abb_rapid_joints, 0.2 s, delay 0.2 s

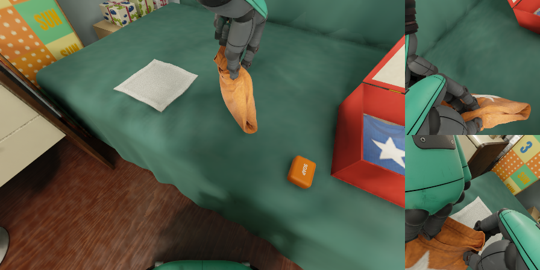R joints 114 31 -60 76 100 -85 -33, 658 -68 265, 0 1 -100, 20 98 1, 0, tips 16 44 122, 25 58 125, 7 56 124, -10 43 56, -22 42 51. L joints 121 25 -71 110 71 -84 47, 546 -60 265, 0 1 -100, -81 58 0, 1, tips 16 -41 122, 22 -59 125, 3 -55 124, -10 -43 56, -22 -42 51. Torso joints 21. Base. Head 0 27. Camera 295 0 435, 56 0 -83, 0 -100 0
T_ROB_R: MoveAbsJ [113.7,31.0,-59.6,76.2,99.8,-84.8,-33.3], vmax, fine, tool0;
T_ROB_R: g_MoveTo 0.0;
T_ROB_R: Set_thumb [16.4,43.7,122.2];
T_ROB_R: Set_index [25.1,58.4,125.5];
T_ROB_R: Set_middle [7.4,55.9,124.2];
T_ROB_R: Set_ring [-10.2,43.1,56.2];
T_ROB_R: Set_little [-21.8,41.7,51.1];
T_ROB_L: MoveAbsJ [121.2,25.1,-70.7,109.5,71.2,-83.8,47.2], vmax, fine, tool0;
T_ROB_L: g_MoveTo 0.5;
T_ROB_L: Set_thumb [16.2,-41.3,122.4];
T_ROB_L: Set_index [22.1,-58.7,124.8];
T_ROB_L: Set_middle [2.7,-55.0,123.6];
T_ROB_L: Set_ring [-10.4,-43.3,56.2];
T_ROB_L: Set_little [-21.9,-41.9,51.1];
Set_torso [21.1];
Set_base [0.0,0.0,0.0];
Set_head [-0.1,27.4];

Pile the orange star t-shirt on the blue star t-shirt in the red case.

T_ROB_R: MoveAbsJ [113.9,35.0,-59.8,84.4,95.6,-81.6,-19.3], vmax, fine, tool0;
T_ROB_R: Set_thumb [19.3,71.0,107.5];
T_ROB_R: Set_index [20.4,40.3,117.6];
T_ROB_R: Set_middle [5.4,42.5,117.0];
T_ROB_R: Set_ring [-10.4,43.4,56.0];
T_ROB_R: Set_little [-21.3,41.2,51.6];
T_ROB_L: MoveAbsJ [119.5,30.5,-67.1,111.5,77.0,-81.8,35.9], vmax, fine, tool0;
T_ROB_L: g_MoveTo 0.0;
T_ROB_L: Set_thumb [19.0,-68.3,108.0];
T_ROB_L: Set_index [20.9,-43.2,118.5];
T_ROB_L: Set_middle [4.7,-42.1,116.8];
T_ROB_L: Set_ring [-10.6,-43.6,56.0];
T_ROB_L: Set_little [-21.3,-41.0,51.7];
Set_base [0.2,0.2,0.0];
